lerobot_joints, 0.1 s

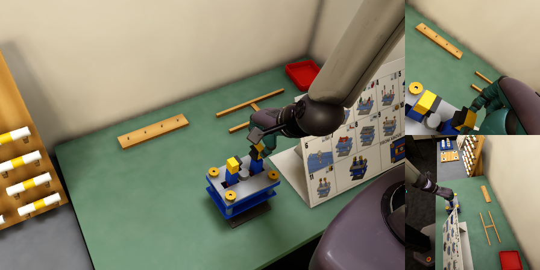R joints 24 32 29 144 37 -38 -28, 392 0 199, 2 -1 -100, 97 -25 2, 8, tips 16 32 124, 16 65 125, 6 45 63, -10 43 56, -22 42 51. Torso joints 827. Camera 65 433 807, 53 -43 -73, -63 -78 0
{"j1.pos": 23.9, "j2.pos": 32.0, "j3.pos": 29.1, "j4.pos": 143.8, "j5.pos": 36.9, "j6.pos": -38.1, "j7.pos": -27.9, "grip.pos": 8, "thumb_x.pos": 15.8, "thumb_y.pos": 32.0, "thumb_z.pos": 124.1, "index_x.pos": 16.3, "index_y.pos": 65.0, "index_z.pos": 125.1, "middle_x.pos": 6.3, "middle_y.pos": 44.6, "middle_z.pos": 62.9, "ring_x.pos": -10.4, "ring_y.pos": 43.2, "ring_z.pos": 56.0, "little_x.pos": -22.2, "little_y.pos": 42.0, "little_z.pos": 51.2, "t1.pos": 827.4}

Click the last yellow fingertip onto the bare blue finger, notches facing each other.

{"j1.pos": 24.5, "j2.pos": 34.2, "j3.pos": 28.8, "j4.pos": 143.5, "j5.pos": 34.0, "j6.pos": -39.2, "j7.pos": -27.5, "grip.pos": 0, "thumb_x.pos": 18.3, "thumb_y.pos": 53.2, "thumb_z.pos": 116.7, "index_x.pos": 19.4, "index_y.pos": 43.6, "index_z.pos": 117.3, "middle_x.pos": 6.4, "middle_y.pos": 44.7, "middle_z.pos": 62.9, "ring_x.pos": -10.7, "ring_y.pos": 42.7, "ring_z.pos": 55.5, "little_x.pos": -21.8, "little_y.pos": 42.0, "little_z.pos": 51.3, "t1.pos": 827.4}
